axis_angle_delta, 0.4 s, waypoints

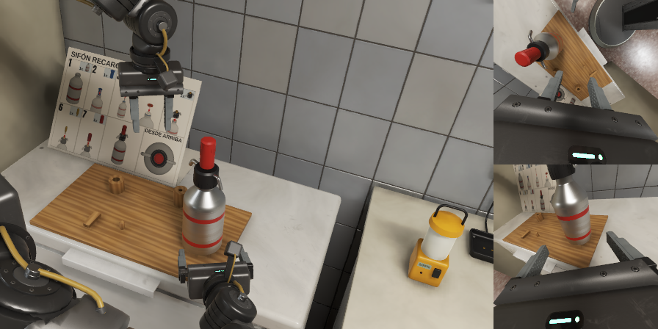R 478 -141 123, 56 77 -31, 81 -59 0, 110. L 463 32 354, 0 0 -100, -86 51 0, 48. Base. Camera -7 -607 842, 62 52 -58, 69 -72 10

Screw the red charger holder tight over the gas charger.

right position: 0.1 0.1 0.0; rotation: -0.19 0.35 0.92 0.1; gripper: 11.0
left position: -2.1 1.4 0.4; rotation: 0.04 0.01 1.00 7.3
base: 0.0 0.0 0.0
